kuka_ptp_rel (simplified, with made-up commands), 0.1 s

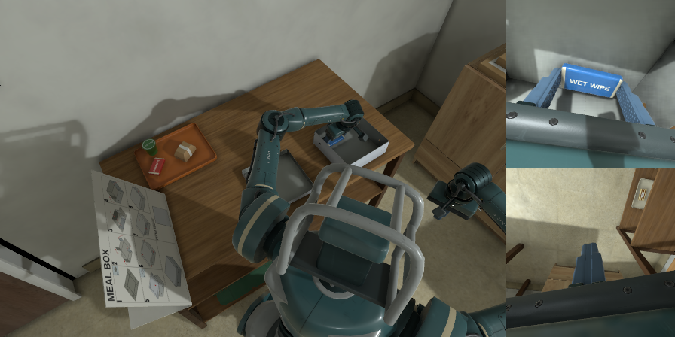R joints 94 39 -83 107 -84 98 -112, 432 -138 138, 1 0 -100, 0 100 0, 0. L joints 94 33 -109 68 -95 80 -74, 593 294 19, 8 24 -97, -94 33 0, 79. Torso joints 302. Base. Camera -196 -29 1075, 39 39 -83, 62 -78 -8

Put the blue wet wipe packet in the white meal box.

R: PTP_REL {A1 -0.01, A2 -0.03, A3 -0.01, A4 -0.05, A5 -0.01, A6 0.00, A7 -0.02}
L: PTP_REL {A1 -0.03, A2 -0.02, A3 0.00, A4 -0.07, A5 0.01, A6 -0.01, A7 -0.04}
L: GRIP(68.9)
